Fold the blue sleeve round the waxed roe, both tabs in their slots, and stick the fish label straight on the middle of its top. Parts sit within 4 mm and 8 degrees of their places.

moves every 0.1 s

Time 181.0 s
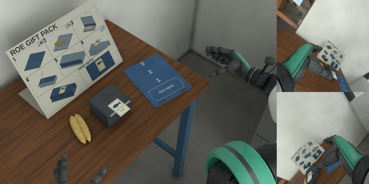C550 R563724469401510504504496600096t515488623i521606624m504606625r487607622l472604602e685758430 L463725371522513597596515476096t515512623i521394624m504394625r487393622l472396602e550754292

hold
Lm500502500
Li498500500m500519499r500511501l500502501
Li496500500m500544485r500542494l502524507
Li495500500m502555462r502563467l506554496
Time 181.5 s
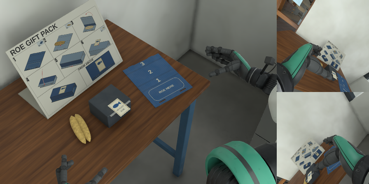C550 R563724469401510504504496600096t515488623i521606624m504606625r487607622l472604602e685758430 L463725371522513597596515476086t515512623i518395624m504428617r487423620l473411608e550754292

Lm502541456r503551448l507561468
Li498500500m502517469r502523457l505538455
Ll501510466
Lm500501494l500499484
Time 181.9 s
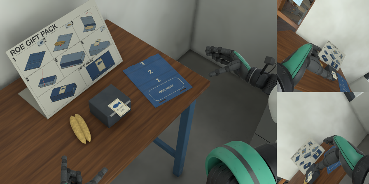C550 R563724469401510504504496600096t515488623i521606624m504606625r487607622l472604602e685758430 L463725371522513597596515476072t515512623i516395624m506456578r490461571l478461564e550754292

Lm500500496r500500498
R500496499e489512484 L500496500r500499496l501500496e499507510
R499488498e471525458 L501489499e498513523
R499482499e457524442 L501484499r500500498e497510529
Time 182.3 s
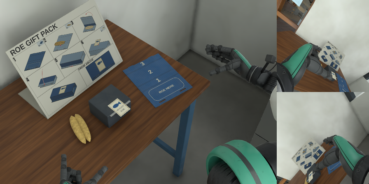C550 R563720469401510504503496600096t515488623i521606624m504606625r487607622l472604602e680763422 L464722371522513597596515476072t515512623i515395624m506456575r490460567l479461559e550756297

R500484500e455514441 L500484500r500500499e497504527
R500491500e457509447 L500490501e496503523
R500499501e467508462 L500497501e497505516
Re482505482
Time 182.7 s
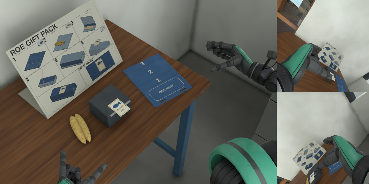C550 R563717469401510504503496600096t515488623i521606624m504606625r487607622l472604602e663767402 L464718371522513597596515476072t515512623i515394624m506456575r490460567l479461559e549758306

hold
hold
hold
R500499499 B502500500
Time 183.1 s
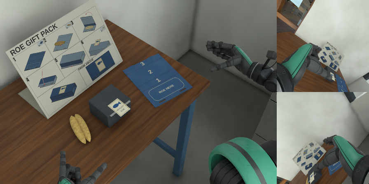C550 R563717470401510504504496600096t515488623i521606624m504606625r487607622l472604602e661768401 L464719371522513597596515476072t515512623i515395624m506456575r490460567l479461559e549759307

B507499499
B516497499
B525496498
B533495498
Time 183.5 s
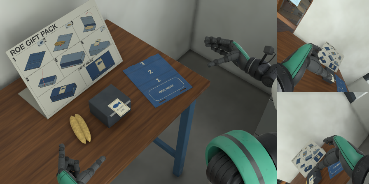C550 R562717477401510505504496600096t515488623i521606624m504606625r487607622l472604602e660768406 L462718379523513597596515476072t515512623i515394624m506456575r490460567l479461559e547759313

B539494497
B543494497
B544494497
B543493497
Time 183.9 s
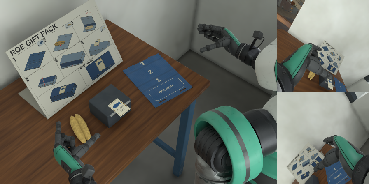C550 R557717495401510505505496600096t515488623i521606624m504606625r487607622l472604602e655768423 L456719398523513596596515475072t515512623i515394624m506456575r490460567l479461559e541759330

B541493497
B537494497
B530496498
B522497499
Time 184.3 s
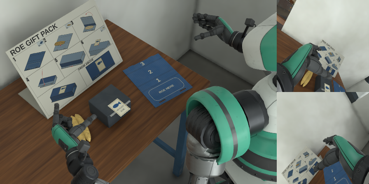C550 R555718509401510506506496600096t515488623i521606624m504606625r487607622l472604602e652768437 L453719413524513596595515474072t515512623i515394624m506456575r490460567l479461559e537759345

B513498499
hold
hold
hold
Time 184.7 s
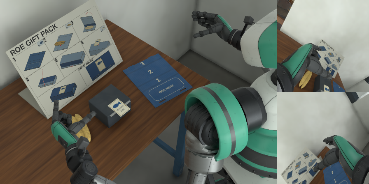C550 R554717511401510506506496600096t515488623i521606624m504606625r487607622l472604602e651768440 L453719415524513596595515474072t515512623i515395624m506456575r490460567l479461559e536759349

hold
hold
hold
hold
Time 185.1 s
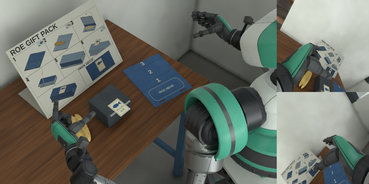C550 R554717511401510506506496600096t515488623i521606624m504606625r487607622l472604602e651768440 L452719416524513596595515474072t515512623i515394624m506456575r490460567l479461559e536759349

hold
L502505501497499499500t500495501i500504501
L502512504494497498500t500490501i500510501
L502523510488495497500t500489501
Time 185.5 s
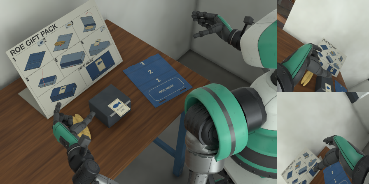C550 R554717511401510506506496600096t515488623i521606624m504606625r487607622l472604602e651768440 L453721416523517596596513475064t515507624i515400625m506456575r490460567l479461559e538758347

L500532515483492495500t500494500i500507500
L496538520479488493500t500495500i500505500
L491539522477486492500t500492501i500509501m500500499r500500499
L488538521476484493500t500497500i500502500e484494495
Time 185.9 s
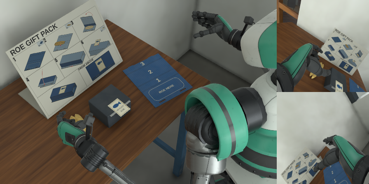C550 R554717511401510506506496600096t515488623i521606624m504606625r487607622l472604602e651768440 L450739424509545589600497491048t515496625i516411626m506456574r490460566l479461559e538754341

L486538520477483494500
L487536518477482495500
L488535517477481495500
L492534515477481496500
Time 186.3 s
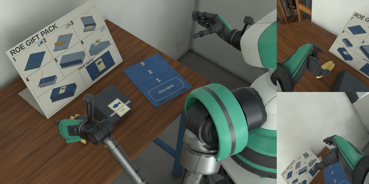C550 R554717511401510506506496600096t515488623i521606624m504606625r487607622l472604602e651768440 L445753430495567574598491515050t515497624i515409625m506456574r490460566l479461559e529755345

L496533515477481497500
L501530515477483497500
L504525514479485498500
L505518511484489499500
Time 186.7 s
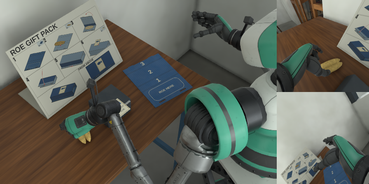C550 R554717511401510506506496600096t515488623i521606624m504606625r487607622l472604602e651768440 L445768436482588544590497543050t515497624i515409625m506456574r490460566l479461559e517756355

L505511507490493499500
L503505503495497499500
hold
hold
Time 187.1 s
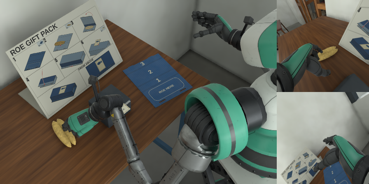C550 R554717511401510506506496600096t515488623i521606624m504606625r487607622l472604602e651768440 L446770437480591538588500547050t515497624i515409625m506456574r490460566l479461559e514757359

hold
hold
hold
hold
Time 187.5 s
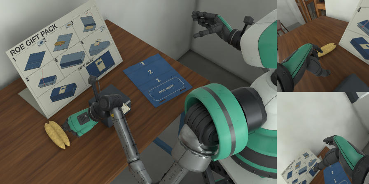C550 R554717511401510506506496600096t515488623i521606624m504606625r487607622l472604602e651768440 L446770437481591538589500547050t515497624i515409625m506456574r490460566l479461559e514757359

L494500498500498500500
L486500496500496500500
L475500494500493500500
L468500492500490500500e485496511
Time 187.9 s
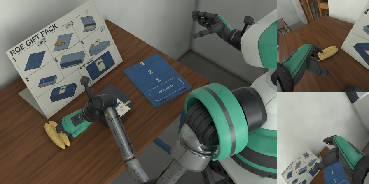C550 R554717511401510506506496600096t515488623i521606624m504606625r487607622l472604602e651768440 L438770435478591536585500553050t515497624i515409625m506456574r490460566l479461559e512756362

L467501491500489500500
L471504492500491500500
L481509496500494501500
L490513500
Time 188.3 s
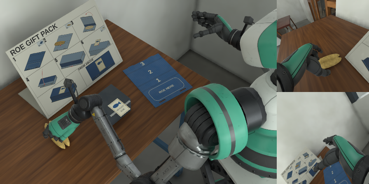C550 R554717511401510506506496600096t515488623i521606624m504606625r487607622l472604602e651768440 L427773433474591533578500562050t515497624i515409625m506456574r490460566l479461559e507755366

L496516502
L498517502
L499516502
L499513501
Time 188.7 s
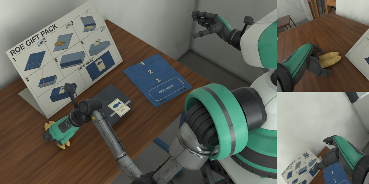C550 R554717511401510506506496600096t515488623i521606624m504606625r487607622l472604602e651768440 L426779434474590533578500562050t515497624i515409625m506456574r490460566l479461559e509756367

L500507500
hold
L500500500
hold
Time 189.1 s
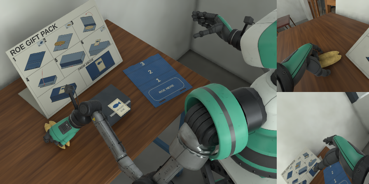C550 R554717511401510506506496600096t515488623i521606624m504606625r487607622l472604602e651768440 L426781434473590533578500562050t515498624i515409625m506456574r490460566l479461559e509757367

Lt500497500i500505500
Lt500494500i500507500
Li500507500
Lt499494500i499506500
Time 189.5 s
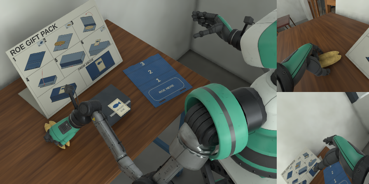C550 R554717511401510506506496600096t515488623i521606624m504606625r487607622l472604602e651768440 L426781434473590534578500562042t516493624i516416625m506456574r490460566l479461559e509757367

Lt499495500i499506500
Lt499495500i499506500
Lt500496500i500505500
Lt500496500i501500500
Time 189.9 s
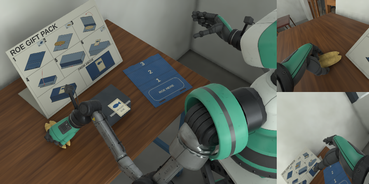C550 R554717511401510506506496600096t515488623i521606624m504606625r487607622l472604602e651768440 L426781434473590533578500562035t515489624i515421625m506456574r490460566l479461559e509757367

Lt500496500
Lt499496500i500498500
Lt500496500
Lt500495500
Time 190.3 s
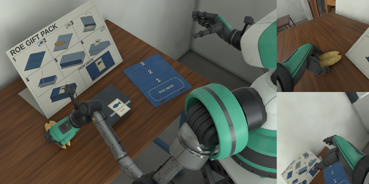C550 R554717511401510506506496600096t515488623i521606624m504606625r487607622l472604602e651768440 L426781434474590534578500562034t515487624i515419625m506456574r490460566l479461559e509757367

Lt500496500i500505500
Lt500490499i501512499m500500498r500499498l500500498
Lt501484498i502518498m500500497r500500497
Lt501483498m500500497r500500497l501500497
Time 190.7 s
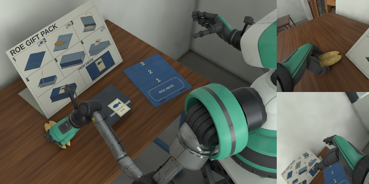C550 R554717511401510506506496600096t515488623i521606624m504606625r487607622l472604602e651768440 L426781434473590534578500562032t516485624i515422625m506456572r490460564l479461557e509757367

R501500500 L500499500t500481497i501517497m500500497r500500497
R505502502502499498500 L500494501m500500497r500500497l501499498
R511504505505497496500 L500486501m500500497r500500497l500500498
R523507510510495493500 L502476502500501500500t501481497m500500497r500500497l500500498e492495500
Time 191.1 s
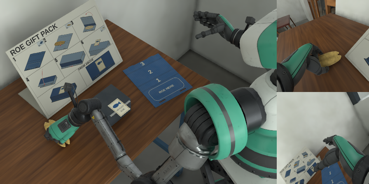C550 R557719512401514504503491600096t515488623i521606624m504606625r487607622l472604602e655767442 L426777434474591533578500562031t515485624i514422625m506456568r490460560l479460555e509756367

R533511513514493490500 L505470505500503500500e490493500
R542513516518491488500 L512467512500507500500t502481497m500500497r500499497l500499498e491494500
R545514517519490486500 L519466519501512500500
R543513516518491486500 L525468524501516500500m500500497l500499498
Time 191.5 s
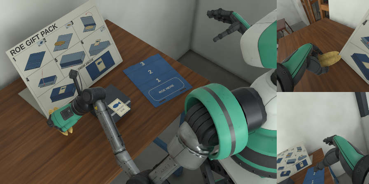C550 R574725518405532497486467593096t515488623i521606624m504606625r487607622l472604602e685753453 L432764440478590537586500552031t515485624i514422625m506456565r490459557l479460552e505754367

R538511514517491488500e563429520 L528470526501517500500
R534511513516492489500e553417520 L529474526500517500500m500499498r500499499l500499499
R532510513515493489500 L530477524500517500500
R531510512514493489500 L531480523500516500500
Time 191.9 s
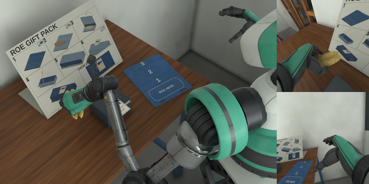C550 R586730523411546496472452583096t515488623i521606624m504606625r487607622l472604602e708720461 L444755449486590541595500532032t515485624i514422625m506455562r490459557l478459551e503753368

R535510513515492489500 L535480524500517501500r499498499e494496503
R542513514518490487500 L542480528499520501500e492495504
R546515513519489484500 L549482530499523501500e492496507
R546517513519489484500 L553485531499524501500
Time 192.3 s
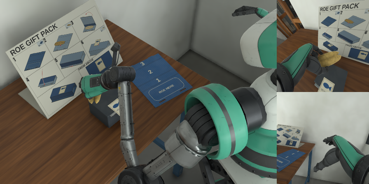C550 R605737530423564500449440562096t515488623i521606624m504606625r487607622l472604602e712693463 L464746462498591542600502501032t515485624i514422625m506455562r490457556l478458551e500751371

R545517514520489484500 L554490530498524501500
R544517514520489484500 L554495530498524501500
R542515514519490485500 L554502530498524501500
R539514512517490487500 L554509530499524500500e499501512
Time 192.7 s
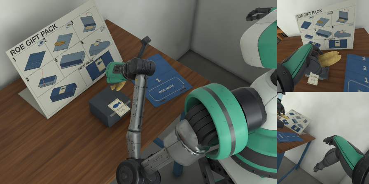C550 R624744536438578510429439535096t515488623i521606624m504606625r487607622l472604602e711684463 L488746474509592537594504467032t515485624i514422625m506455562r490457556l478458551e499751377

R531512509514492489500 L554515529499525500500
R521508506509495492500 L552521527499524499500
R511504504505497496500 L551527525499524498500
L550532522500524497500
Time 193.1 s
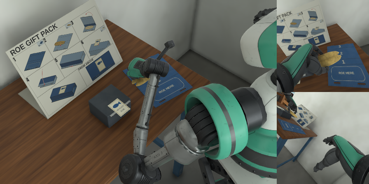C550 R632747539445582516421442522096t515488623i521606624m504606625r487607622l472604602e711682463 L510755484522593530577502437032t515485624i514422625m506455562r490457556l478458551e500753381

L546534518501522497500
R500500499 L541533513502520496500
L532528508502515496500
L521519504501510497500
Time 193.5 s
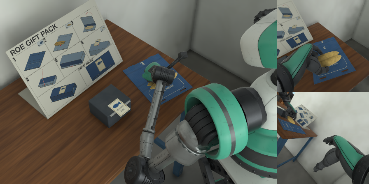C550 R632747538445582516421442523096t515488623i521606624m504606625r487607622l472604602e711683463 L526767489533591524559500419032t515485624i514422625m506455562r490457556l478458551e504756380

L511510502501506498500
L505504501
hold
L500500500
